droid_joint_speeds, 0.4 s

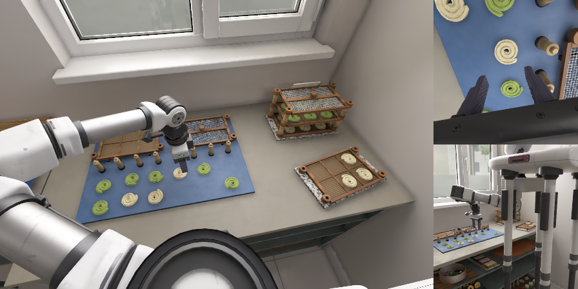R joints -65 104 102 123 83 72 28, 641 36 850, 0 -1 -100, 99 12 0, 57. Torso joints 615. Base. Head -10 50. Camera 245 -13 1402, 63 -11 -77, -18 -98 0

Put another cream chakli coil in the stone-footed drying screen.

[0.02, -0.15, 0.27, -0.09, 0.25, -0.14, -0.14, 0.48, 0.000, 0.000, 0.000, 0.000, 0.00, 0.00]
